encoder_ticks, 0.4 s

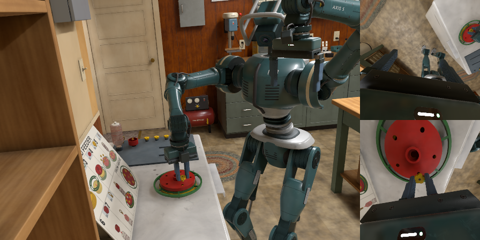R joints 94 10 -109 65 -79 75 -17, 550 -44 76, 0 0 -100, -94 34 0, 24. L joints -22 142 39 78 135 -103 22, 435 318 444, 0 0 -100, 0 -100 0, 110. Torso joints 421. Base. Camera 1187 716 653, -61 -72 -34, -74 67 -8
3112,2161,806,2784,1154,2901,1850,24,1793,3660,2497,2936,3588,881,2294,110,421,0,0,2048

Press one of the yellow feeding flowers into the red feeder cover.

3107,2160,805,2781,1149,2896,1849,0,1793,3659,2497,2936,3588,881,2294,110,421,0,0,2048
